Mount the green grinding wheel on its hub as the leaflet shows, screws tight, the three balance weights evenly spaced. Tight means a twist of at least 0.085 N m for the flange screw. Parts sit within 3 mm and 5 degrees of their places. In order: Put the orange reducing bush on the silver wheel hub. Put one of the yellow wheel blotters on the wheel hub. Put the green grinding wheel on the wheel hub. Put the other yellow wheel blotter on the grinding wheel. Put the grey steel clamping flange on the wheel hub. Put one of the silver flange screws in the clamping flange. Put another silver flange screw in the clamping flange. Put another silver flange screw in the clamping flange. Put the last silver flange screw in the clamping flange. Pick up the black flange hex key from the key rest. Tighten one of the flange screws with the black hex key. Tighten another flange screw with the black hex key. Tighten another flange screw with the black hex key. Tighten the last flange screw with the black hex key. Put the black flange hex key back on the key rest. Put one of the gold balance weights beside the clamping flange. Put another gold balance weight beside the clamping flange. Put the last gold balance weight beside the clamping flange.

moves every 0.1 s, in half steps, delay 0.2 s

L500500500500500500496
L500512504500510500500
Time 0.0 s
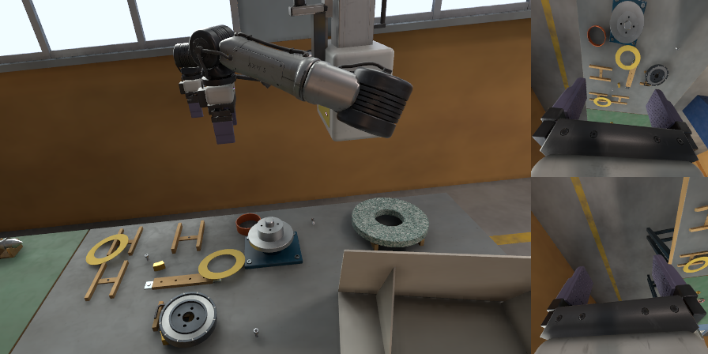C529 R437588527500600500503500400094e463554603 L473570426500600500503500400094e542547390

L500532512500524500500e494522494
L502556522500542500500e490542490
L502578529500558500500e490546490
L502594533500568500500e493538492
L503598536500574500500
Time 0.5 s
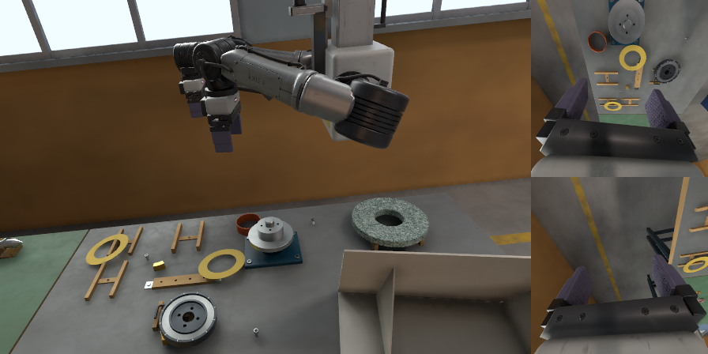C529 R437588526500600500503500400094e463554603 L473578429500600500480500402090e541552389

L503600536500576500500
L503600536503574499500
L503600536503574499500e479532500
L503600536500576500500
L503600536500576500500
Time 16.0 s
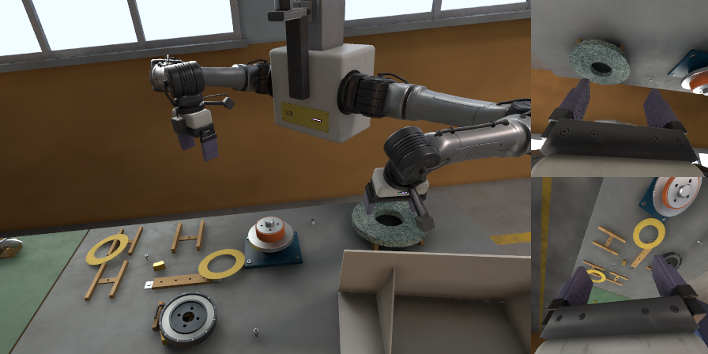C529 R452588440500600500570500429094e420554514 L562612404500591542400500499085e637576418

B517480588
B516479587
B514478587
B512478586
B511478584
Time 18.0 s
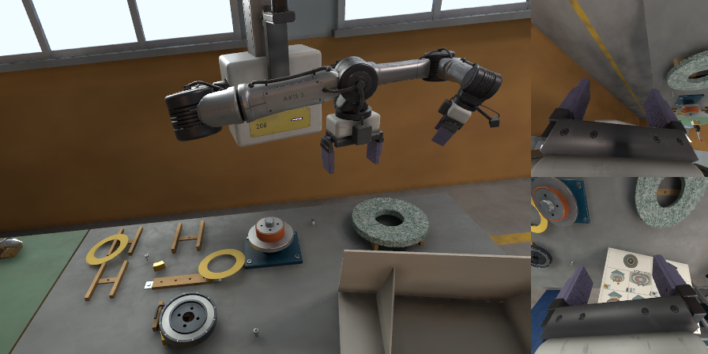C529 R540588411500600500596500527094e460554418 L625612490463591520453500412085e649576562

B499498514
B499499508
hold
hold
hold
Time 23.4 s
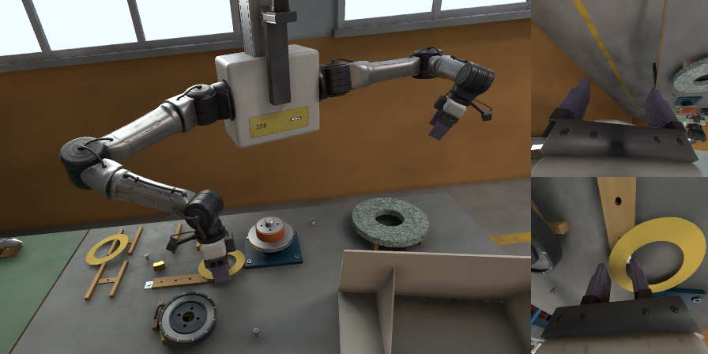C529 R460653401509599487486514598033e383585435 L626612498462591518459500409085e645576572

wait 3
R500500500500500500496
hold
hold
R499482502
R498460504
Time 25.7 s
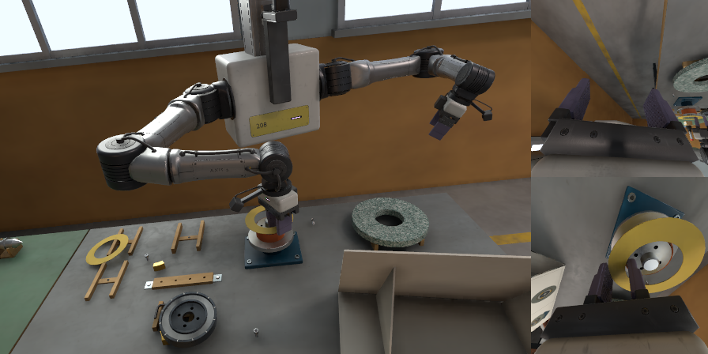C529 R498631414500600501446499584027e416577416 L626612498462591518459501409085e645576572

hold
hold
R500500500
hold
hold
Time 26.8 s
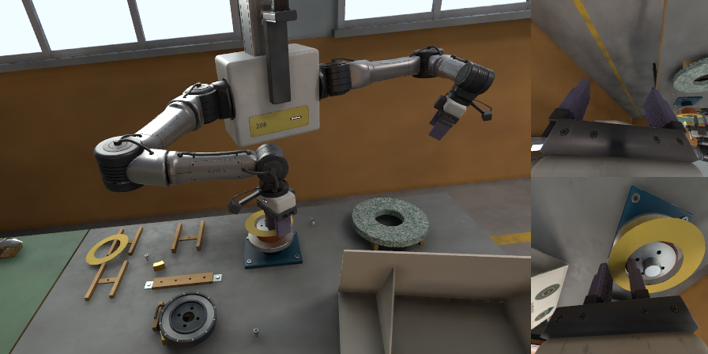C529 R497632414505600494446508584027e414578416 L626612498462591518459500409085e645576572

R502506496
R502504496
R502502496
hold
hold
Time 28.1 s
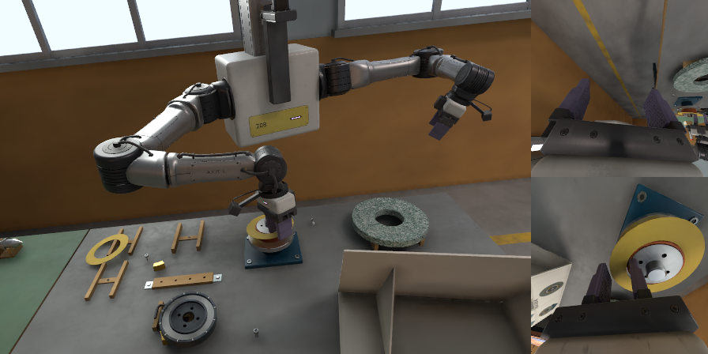C529 R498633413507599490447513584035e414579417 L626612498462591518459500409085e645575572

R500492500
R500474500
R500456500
R500452500
R500464500
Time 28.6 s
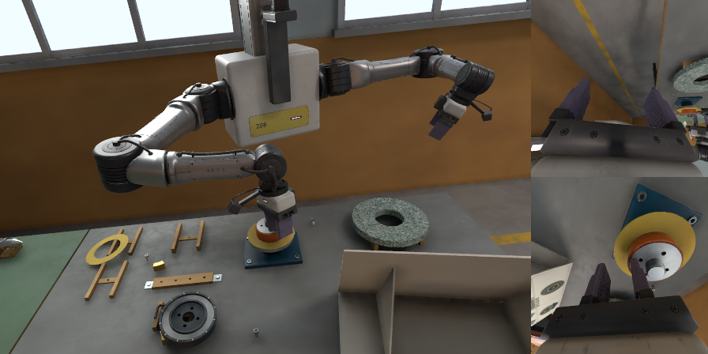C529 R498631413507599490447513584034e413578417 L626612498462591518459501409085e645576572

R500482500e500484500 Le500502500
hold
hold
hold
R520504504502500501540 L492508486499492497510
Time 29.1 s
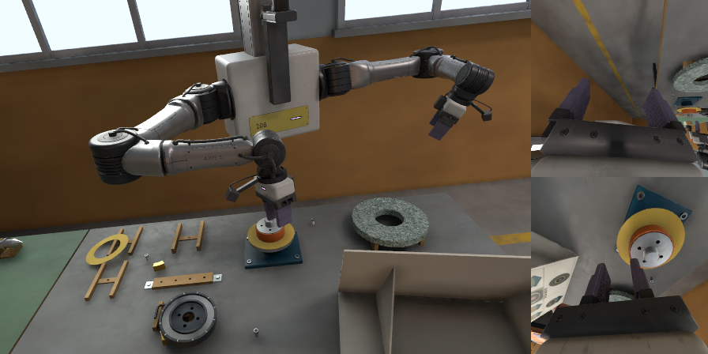C529 R498623413507599490446513584034e413574417 L626612498462591518459500409085e645576572

R544508508504500502540 L481518469498482492500
R572512510504500502540 L471528450496470486500
R589516513505500503540 L465534435494462483500
R600518517505502503540 L458540427495456481500
R605520517505502503540e614506488 L457542424497454480500
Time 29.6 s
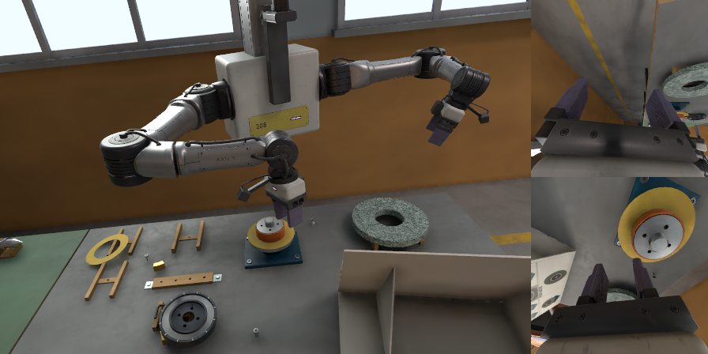C529 R509625415506600492446510584050e428575413 L621616491466594510474501403094e647575566

R607520518507500504500 L456544423498452478500
R605520517507500504500 L454544422498452478500
R600528517505502503500 L455544425503452479500
R592538516505502503500 L455544425504452480500e497490386
R559546510 L456544427504454480500
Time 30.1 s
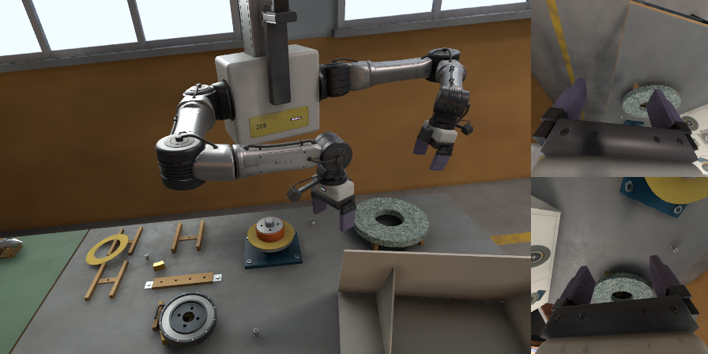C529 R534630419502600498447503585090e452578411 L611627472481598499512501401094e649574549

R524548502 L461542435505458482500
R503534499 L469542453505468487500
R498516499 L480538471502480492500
R500504500500500500500 L492522489502490496500
L501508498501496498500
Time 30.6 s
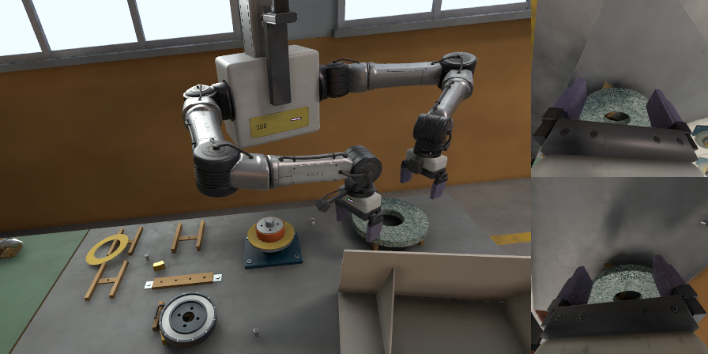C529 R547641421500600500448500585094e466585414 L600638455498600500549501413094e647573521

L502502501
hold
hold
hold
hold
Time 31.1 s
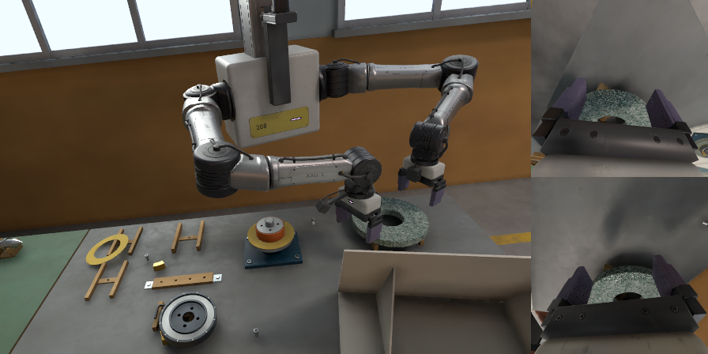C529 R547641421500600500448500585094e466585414 L599641454500600500553500415094e646574517

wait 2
R502516501 L496516498
R505532503 L496532495
R505542503e509518505 L496542495
R505538503e509516505 L496538495
R507532504e509516505 L494534494
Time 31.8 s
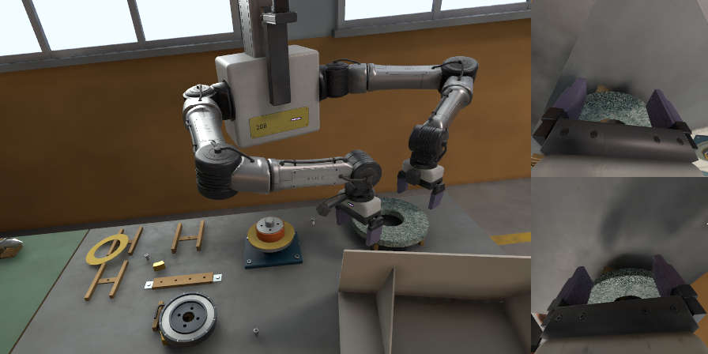C529 R548646421500600500448500585094e467588414 L599646453500600500553500415094e645577515

R511528506e513514505 L492526493
R514514508 L488514493
R516504509 L485504490
R516500509 L486500488
R516500509 L485500490
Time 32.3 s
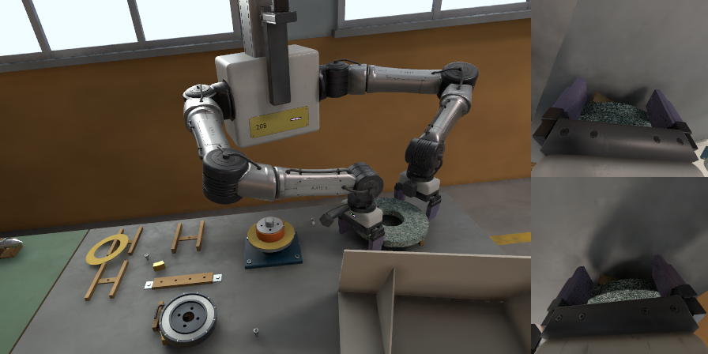C529 R550652423500600500448500585094e470591415 L597652452500600501553501415094e644579512

hold
hold
R516486509 L483486489
R516472509 L485470490
R518450510 L485448490
R518432510 L485434490
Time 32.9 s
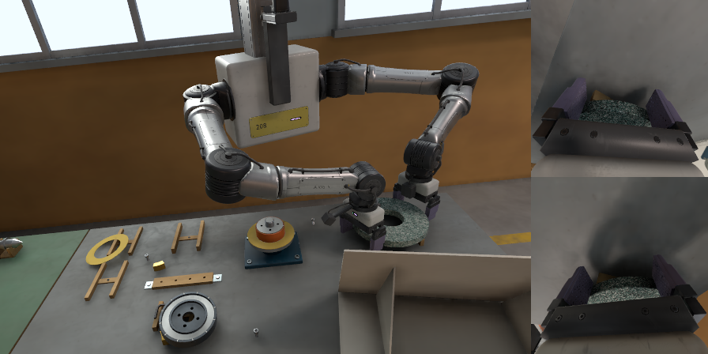C529 R550652423499600500448499585094e471591416 L596652451501600501553501415094e644579511

R516418509 L483420489e500460500
R510410508 L477410487e497456494
R488414505 L456414485e488460475
R465426501 L433426481e482468458
R441450499 L410452477e470472435
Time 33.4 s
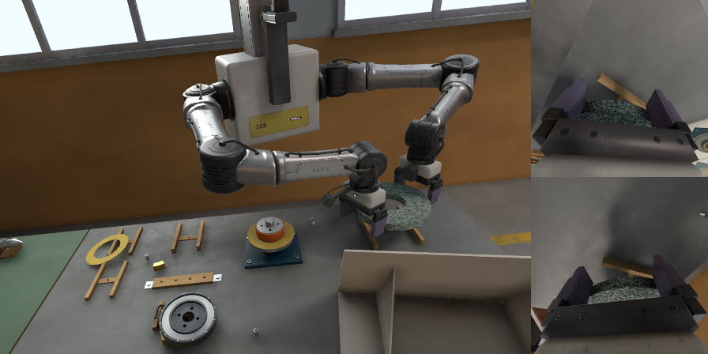C529 R550636423499600500447500585094e469582414 L595636451501600501553501415094e644572513

R429472497 L394474476
R424488497 L392488477
R424490497e418490496 L392490477
R425492495 L393492475
R423492494 L391490474
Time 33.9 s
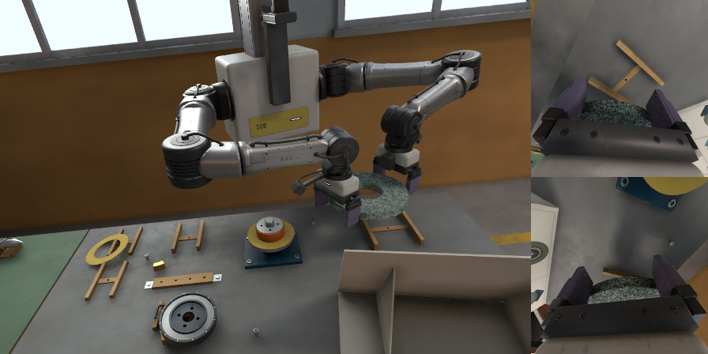C529 R531627420499600499447500585094e450577411 L576627448501600501553501415094e637567499

R422492493 L389492473
R422492496 L390492476
R422492496 L390492476e421488424
R423492494e418492523 L391490474e421492429
R423492494 L391490474e414494432
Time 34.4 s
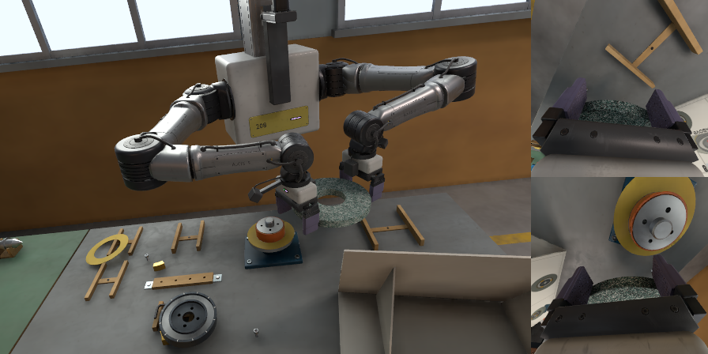C529 R506627416499600499448500585094e425576413 L552627444501600502553501415094e623567479

R423492494 L391492474
R425496495 L393494475
R429496497 L396494477
R437502497 L407500478
R453510499 L420508479
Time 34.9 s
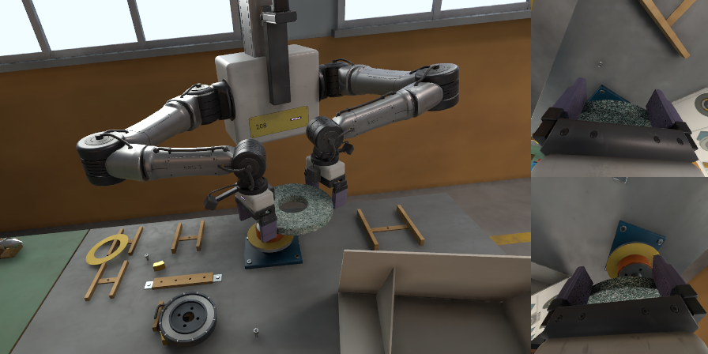C529 R482627412499600499448500585094e401576422 L527627440501600502553501415094e603566464

R480520503 L447518484
R503524506 L470522488
R516516509 L484514491
R518504510 L485502490
R516496509
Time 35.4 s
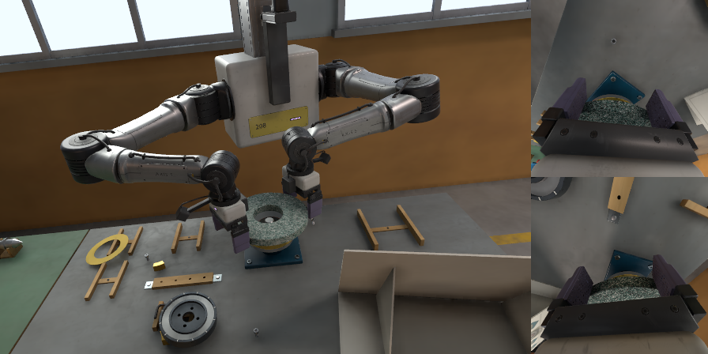C529 R468632410499600499448500585094e390579429 L514632437501600502553501415094e591570457

hold
hold
hold
hold
hold
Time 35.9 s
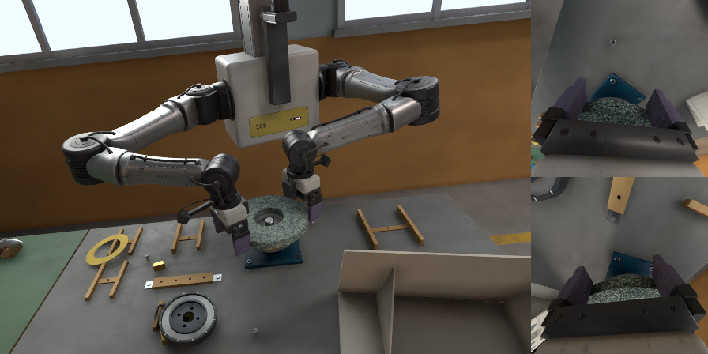C529 R468633410499600499448500585094e390579429 L514634437501600502553501415094e591571457

hold
R518498510 L484496491
R518502510 L484500491
R518506510e511498492 L484502491
R516506509e511494492 L483502489
R517504507e508500493 L483502489e485498494
R517502507 L482502490e487492495
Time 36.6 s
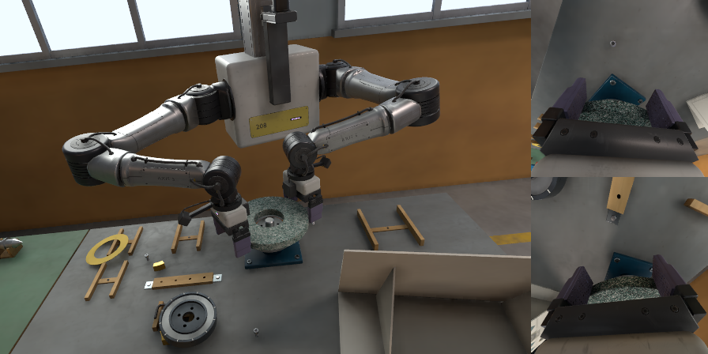C529 R468635410499600499448500585094e390579429 L514635438501600502553501415094e591573457

R518498510 L484496491e487496495
R518496510 Le489496496
hold
hold
hold
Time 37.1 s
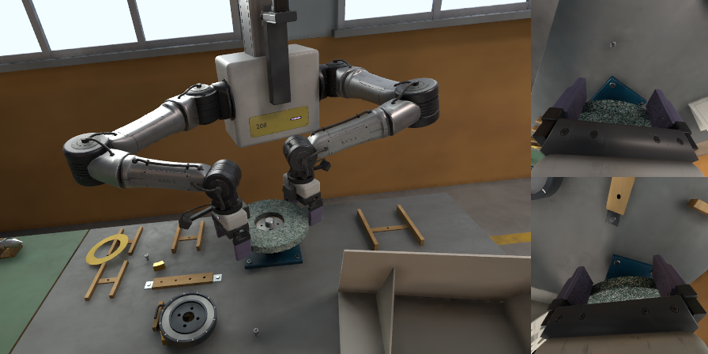C529 R468637410499600499448500585094e390580429 L514637438501600502553501415094e591572457

R517500507 L483498489
R516508509 L483506489
R516512509 L484510491
R518510510 L484508491
R518508508 L485504490
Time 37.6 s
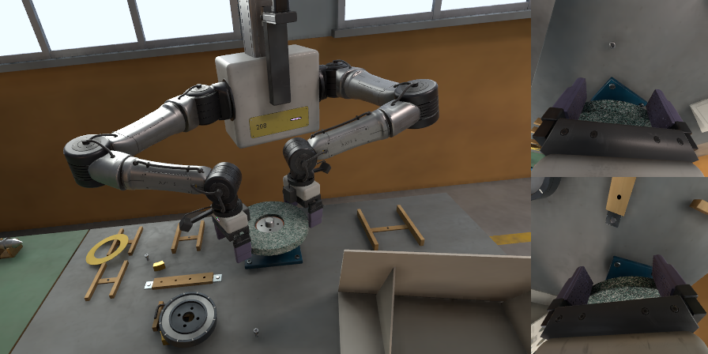C529 R468639410499600499448500585094e390581429 L514639437501600502553501415094e590573457

R517504507 L485502490
R516502509 L485500490
R516502509 L484500491
L484498491
hold
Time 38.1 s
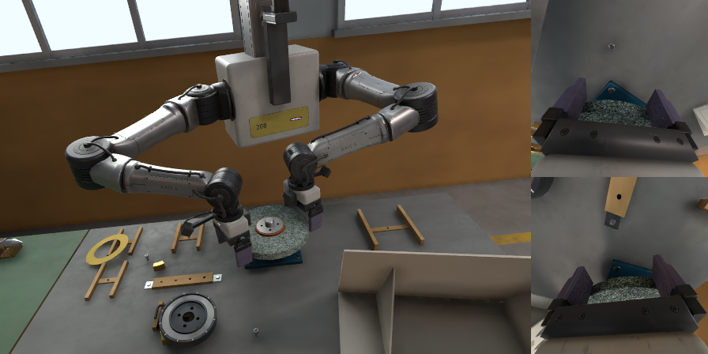C529 R468642409499600499448500585094e391582429 L514642437501600501553501415094e590575457

hold
R509500505 L491498495
R502498501 L500498500
R495496497 L507494504
R487490491 L513488509
R482468488 L518468512
R480446487 L521448512
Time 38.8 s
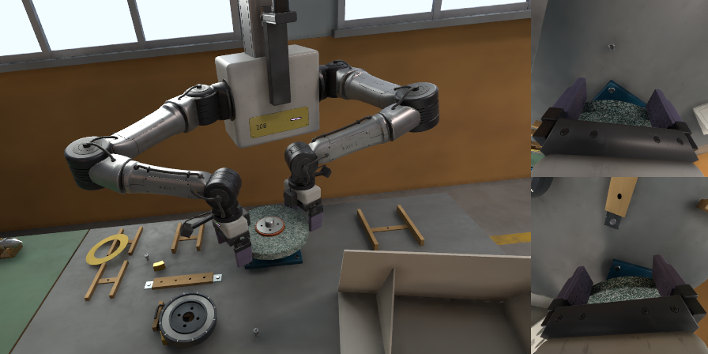C529 R468642409500600500448500585094e390582429 L514642438500600501553501415094e591575457

R481438489 L519438511
R482444490 L518444510
R489466494e493482505 L511464509
R496488498e500488500
hold
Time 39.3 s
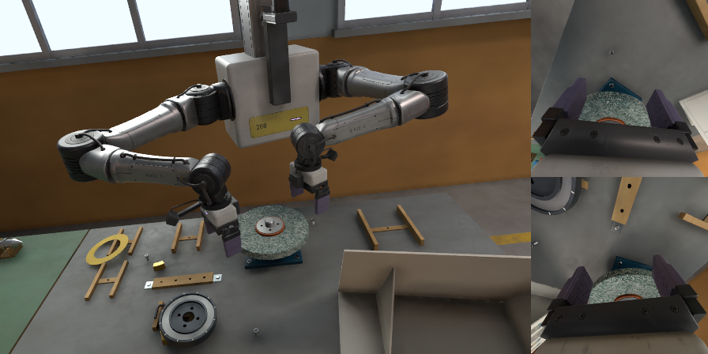C529 R463628406500600500448500585094e386577432 L520628441500600500553500415094e598567461

R500500500
R496500500500500500460 L503500499
R477502504500504500460 L518494496
R456506510501510498460 L537486495
R430510514502518496500 L558478493
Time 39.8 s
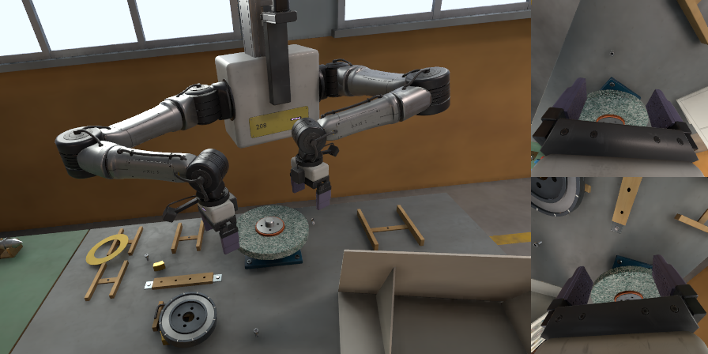C529 R463628406500600500448500585094e385576432 L520628441500600500553500415094e598567461

R411512517504522497500 L578472491e565478543
R400512520505524496460 L592468487
R397514521505524496461 L598468488
R397514521505524496500 L595468489
R397514521502524496500 L588470489
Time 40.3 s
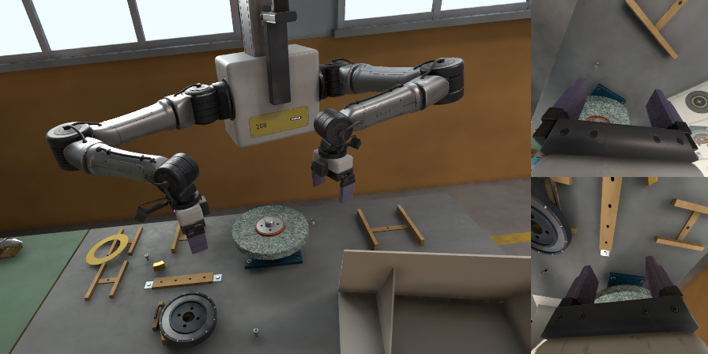C529 R441631410504600502464499593066e367577453 L539621438500600500553500415094e615563473

R398514519502526496500 L568476492
R396514518503526495500 L547484494
R395512517503524495500 L525492496
R395512520502524496500e474500584 L508496498
R396512518502524496500e481502581 Le499490502
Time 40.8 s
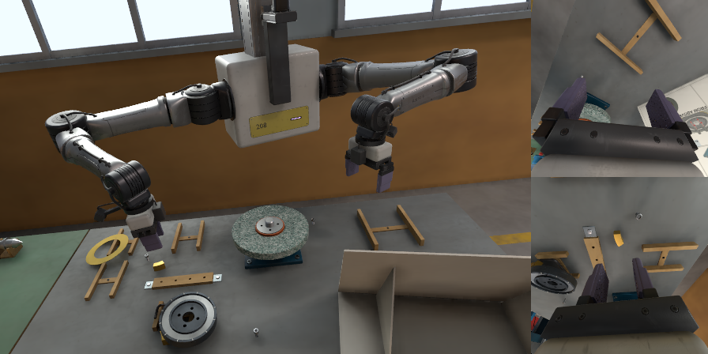C529 R416634415508600503484498599040e357576472 L557615437500600500552501415094e625561482

R398512519503526495500e483498573
R398512519501526494500e488496567
R396516518500524496500e492498560
R398518519500524496500e494500552
R406520517500522496500e497500539
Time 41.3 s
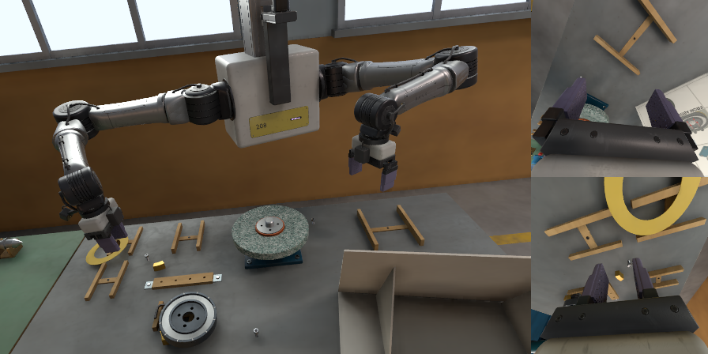C529 R389637420514599503507496600040e352576493 L558614436500600500553500415094e625560483

R434530512501516498500
R467534507500510500500
R489526503
R497512501500502500500
R500502500
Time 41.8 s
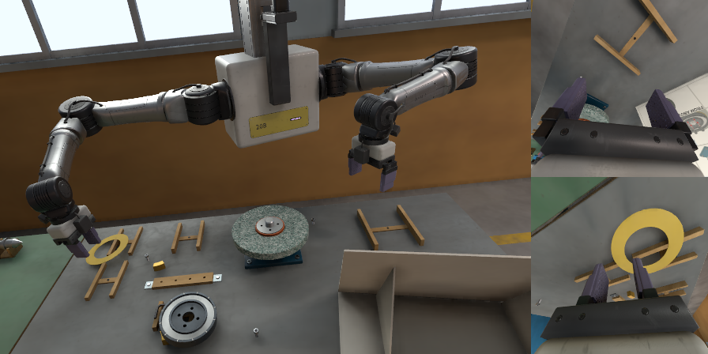C529 R368644424518598501523495597040e351576501 L558614436500600500553500415094e625560483

hold
hold
hold
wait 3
R504518500
R508536502
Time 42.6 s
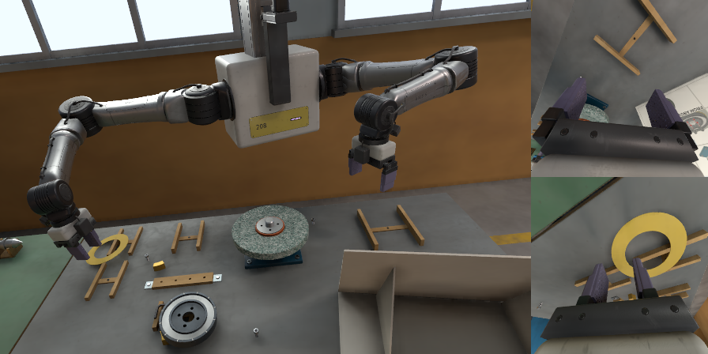C529 R368645424518598501524495597040e351576501 L558614436500600500553500415094e625560483

R508538502
R506532501
R504524500
R503516499
hold
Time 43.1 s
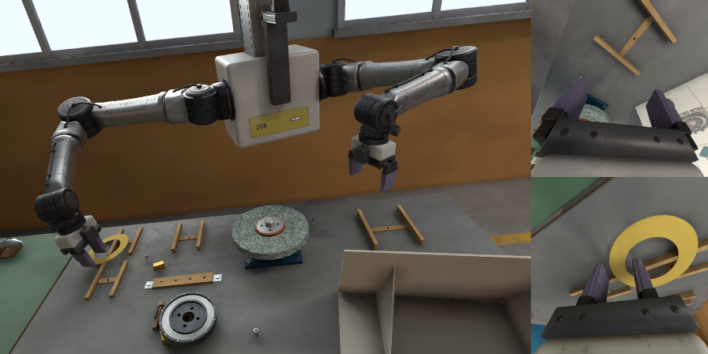C529 R370653424518598501524495597040e351576498 L558614436500600500553500415094e625560483

R502504501500500500496
hold
hold
hold
hold
R499504497497500501496
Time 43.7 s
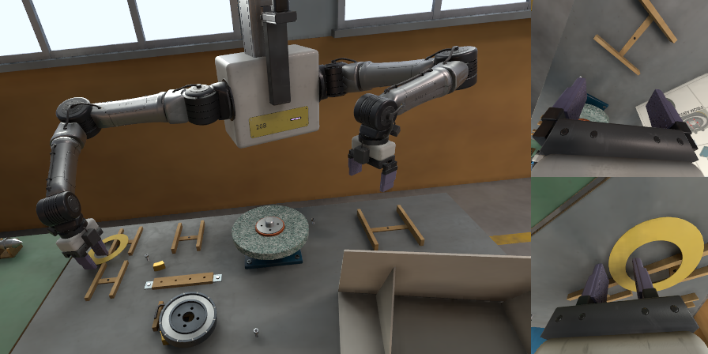C529 R370654424518598501524494597037e351576498 L558614436500600500553500415094e625560483

hold
R500504496499500502496
hold
R499504497499500502496
hold
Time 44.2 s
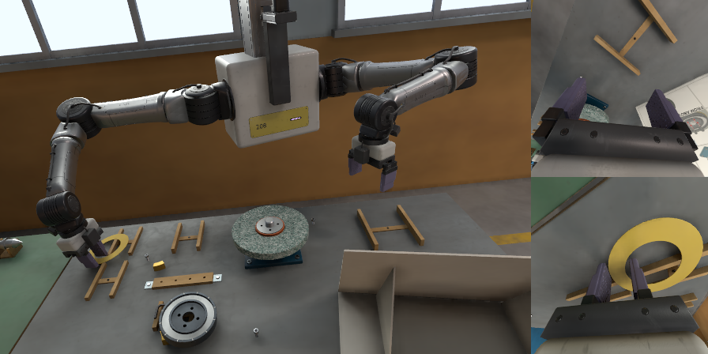C529 R370654424518598502523494597032e351576498 L558615436500600500553500415094e625560483

R502502496497500501496
hold
hold
hold
hold
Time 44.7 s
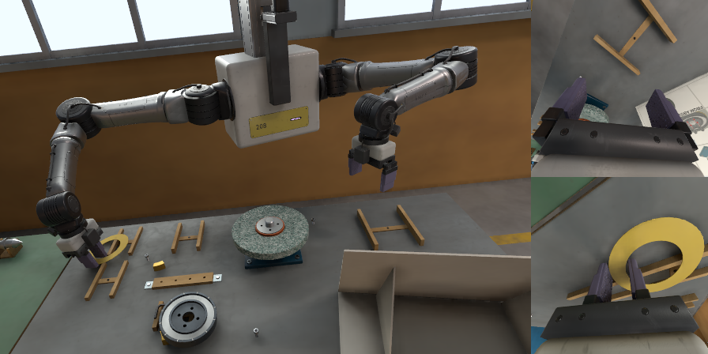C529 R370654424518598501523495597028e351576497 L558614436500600500553500415094e625560483

R497484501500502500506
R499464502500500500500e497500514
R525448500499488502500e499502513
R556444499501476503500
R584454496500468504500
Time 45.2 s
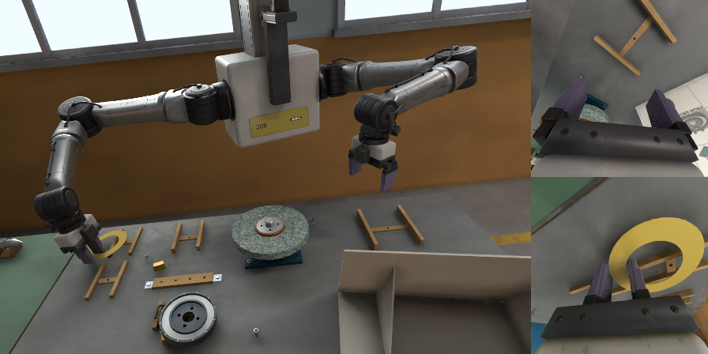C529 R370649424518598500523495597028e351576499 L558614436500600500553500415094e625560483

R601470499500464504500
R607480500501462503500
R608482498499462502500e505506446
R607482497499464502500e511510440
R607482497498464504500
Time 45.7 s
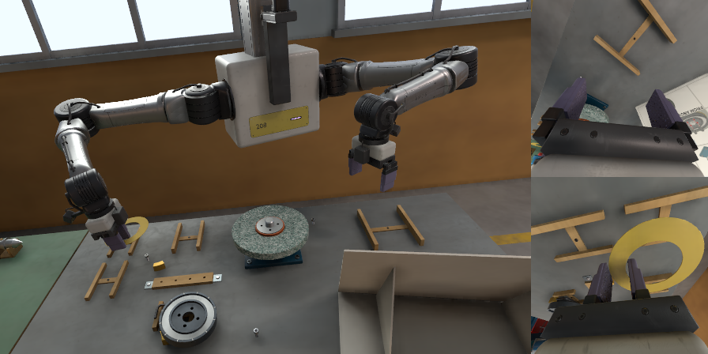C529 R394640424513599505492496600028e352575494 L558614436500600501553500415094e625560483

R608482498498464504500
R608482498499464502500
R607482497499464502500
R607482497496462503500
R607482497496462503500
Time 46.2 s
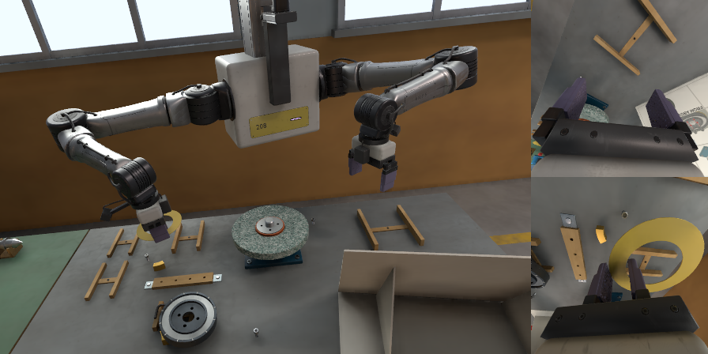C529 R423635423508599507460497591028e356577474 L558614436500600500553500415094e625560483

R607482497497464501500e559498398
R608482498497464501500
R607480497496464503500
R607482497497464501500
R608482495497464501500
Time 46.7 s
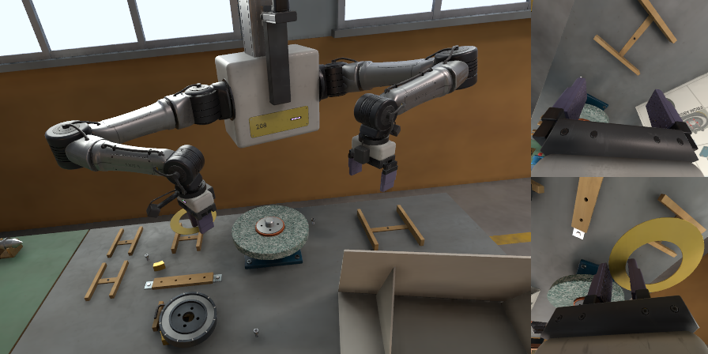C529 R451630423503600506431498573028e370577448 L558614436500600500553500415094e625560483

R609482496497464501500e598490417
R609482496496464500500e601486425
R608482498496464500500e604488436
R607486497496464500500e611490445
R604496498496464500500e603494454
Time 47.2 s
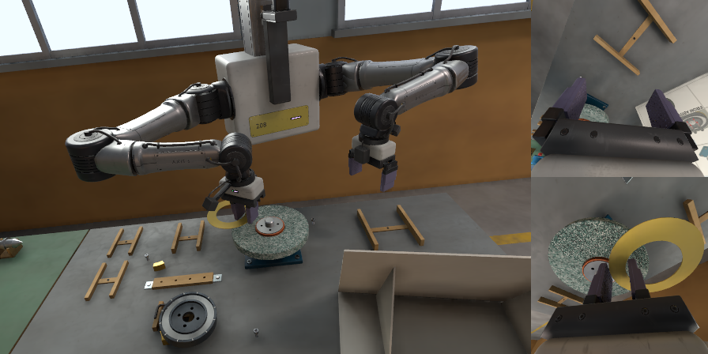C529 R483625422500600503410499543028e401575422 L558614436500600500553500415094e625560483

R595510498496466500500 L500500500
R560532499498478499500
R523546499498492499506
R503536499
R498514499500500500500
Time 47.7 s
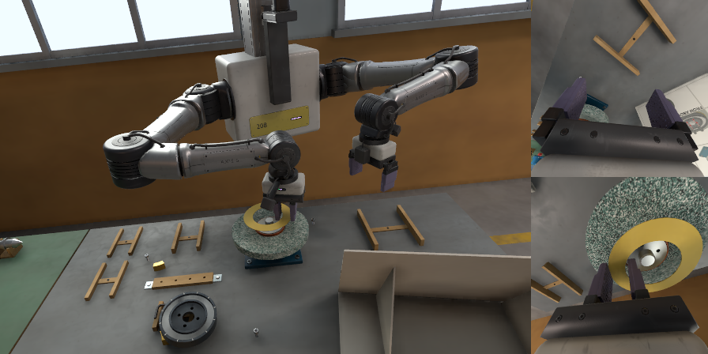C529 R503628421500600500402500521027e421575414 L559614436500600500553500415094e625560483

R498502499
hold
hold
hold
R500500500
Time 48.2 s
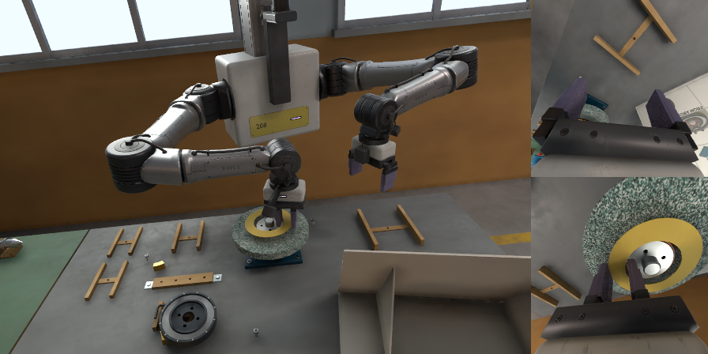C529 R502632421500600500402500521027e421578414 L558614436500600500553500415094e625560483

hold
hold
R500504500499500493500
R500506500498500487500
R500508500
R500508500
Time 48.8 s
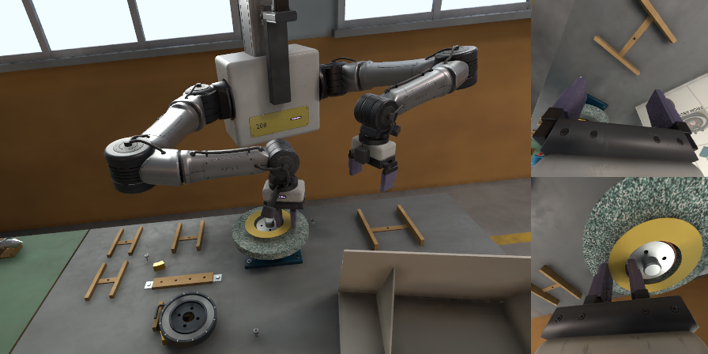C529 R502632421503600500402503521027e420579414 L558614436500600500553500415094e625560483

R503506499498500499500
R505502498
R503502499
R503502499
hold
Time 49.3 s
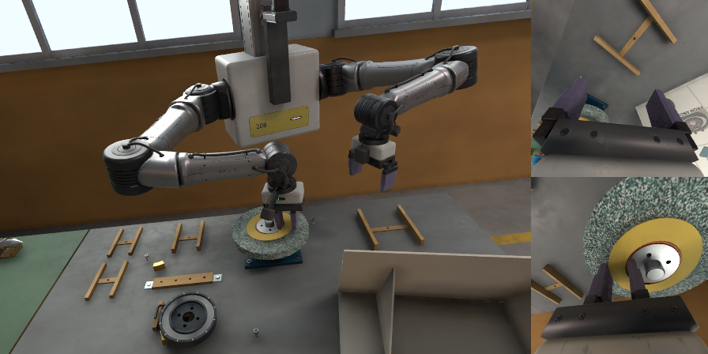C529 R503633421506600499402506521027e419580415 L558615436500600500553500415094e625560483

hold
R500502500500500500510
R500502500500500500507
hold
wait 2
R500502500
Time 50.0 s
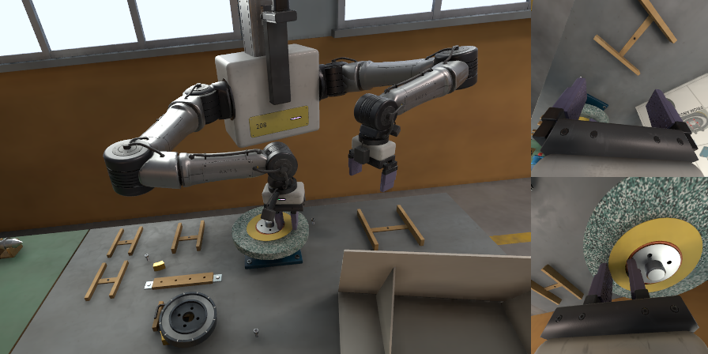C529 R503634421506600499402506521031e419580415 L558615436500600500553500415094e625560483

R500498500
R500482500
R500464500
R500454500
R500456500
R500472500
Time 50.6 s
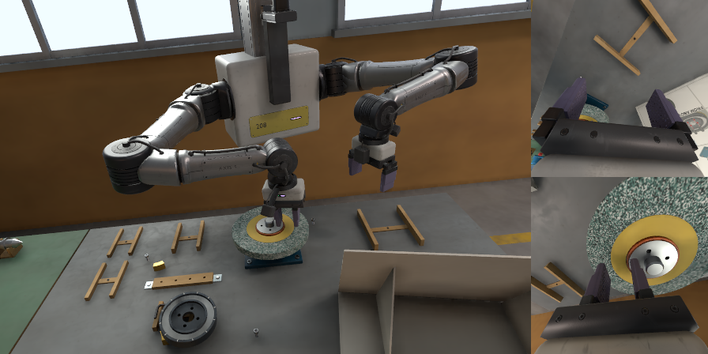C529 R503630421506600499402506521034e419578415 L558615436500600500553500415094e625560483

R500490500
hold
hold
R484504484499508502540
R464508466495516504540e472494510
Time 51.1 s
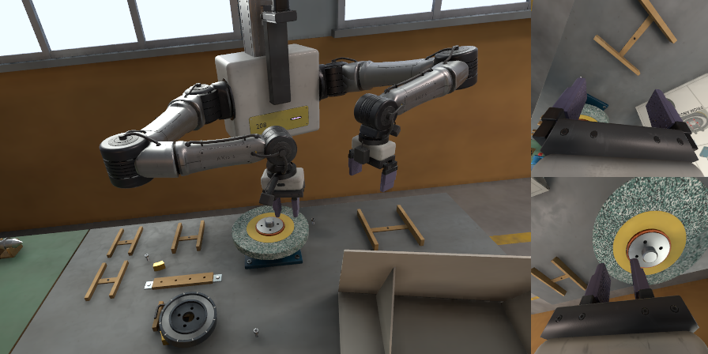C529 R503624421506600499402506521034e419575415 L558615436500600500553500415094e625560483

R443512446493526508540e456494514
R429514434491534509540e451496519
R420514426490538510540
R417514422491538511540
R417516422493538512532
